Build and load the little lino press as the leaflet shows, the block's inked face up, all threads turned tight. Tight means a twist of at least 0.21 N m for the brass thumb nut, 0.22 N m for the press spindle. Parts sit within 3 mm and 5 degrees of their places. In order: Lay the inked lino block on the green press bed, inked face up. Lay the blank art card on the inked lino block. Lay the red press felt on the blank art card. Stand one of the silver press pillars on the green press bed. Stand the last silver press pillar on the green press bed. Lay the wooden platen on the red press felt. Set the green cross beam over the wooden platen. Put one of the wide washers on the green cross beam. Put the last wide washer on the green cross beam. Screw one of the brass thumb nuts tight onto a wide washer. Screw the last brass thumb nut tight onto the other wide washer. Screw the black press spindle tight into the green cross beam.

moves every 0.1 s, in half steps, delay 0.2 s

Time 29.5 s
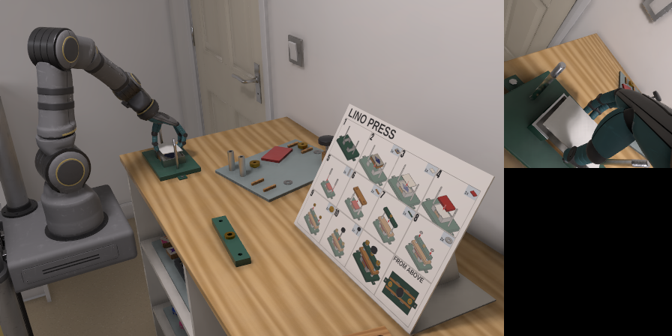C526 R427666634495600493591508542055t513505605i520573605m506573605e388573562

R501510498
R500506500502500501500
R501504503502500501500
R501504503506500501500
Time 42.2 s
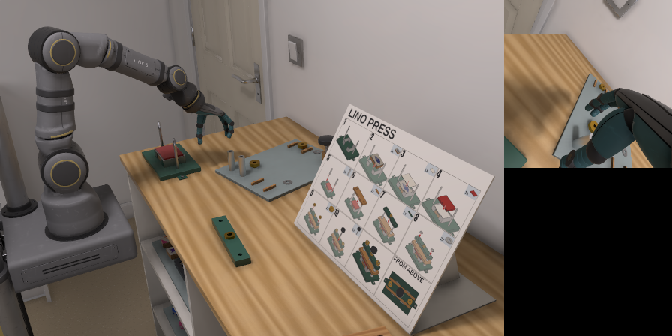C526 R467654617499600500588500547070t512498604i520581605m505581605e391573557

R514520492
hold
hold
hold
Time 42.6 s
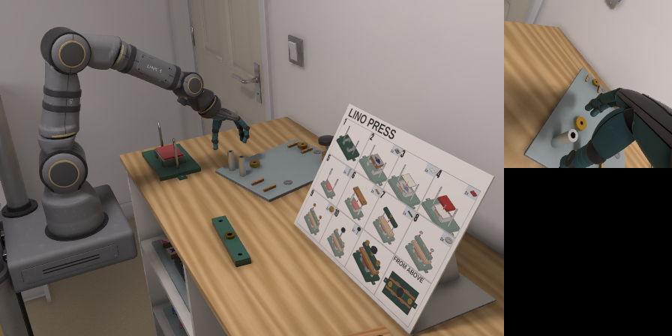C526 R473657614500600500587500549070t512498604i520581605m505581605e395574558

hold
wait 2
R501516498t500506500i500494500m500495500
R501532498t500512500i500488500m500489500
R501542498t500512500i500488500m500488500
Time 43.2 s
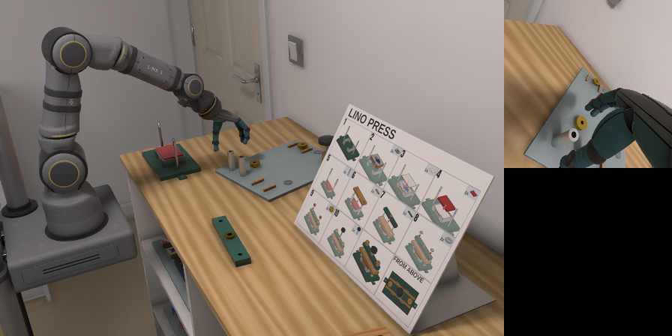C526 R473658613500600500587500549068t512499604i520579605m505580606e395574558

R501540498t500512500i500488500m500488500
R501534498t500503500i500498500m500498499
R501526498499500502500t501513498i500493499m500494498
R503516499t500502500i500497500m500496500
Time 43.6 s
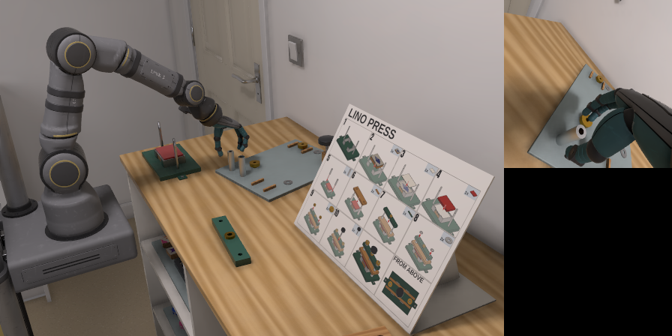C526 R473664613500600500587500549042t513512605i520566605m505567606e398575560

Ri500499500m500499500
Rt501511498i500493499m500494499
Rt500500501i500499500m500499500
R501500498t500507499i500496500m500496500
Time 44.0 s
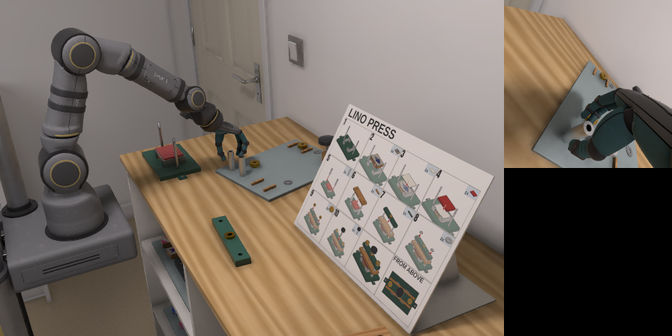C526 R473666613500600500587501549035t513516604i520563605m505564605e399575560

Rt499495501i500503501m500502501
Rt500501500i500499500m500499500
Rt500503500i500496500m500496500
Rm500496500
Rt500504500i500496500m500496500
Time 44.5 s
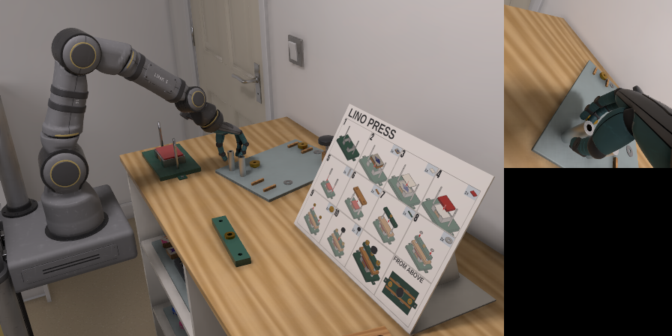C526 R473666613500600500587501549028t513520604i520560605m505561605e399575560

Rt500503500i500495500m500496500
Rt500503500m500496500
Rt500503500i500495500m500496500
Rt500504500i500495500m500496500
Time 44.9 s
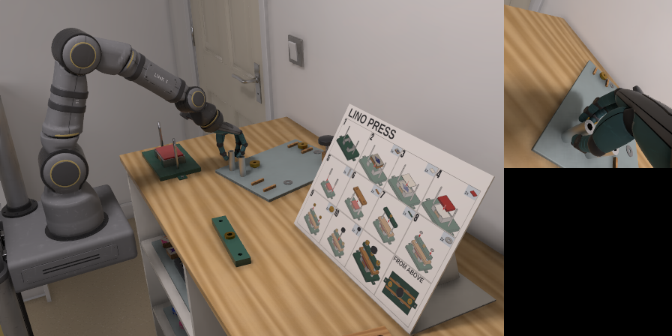C526 R473666613500600500587501549017t513524604i520554605m505555605e399575560

Rt500499500i500495500m500496500
Ri500501500m500496501
Ri500501500m500496501
Rm500497500
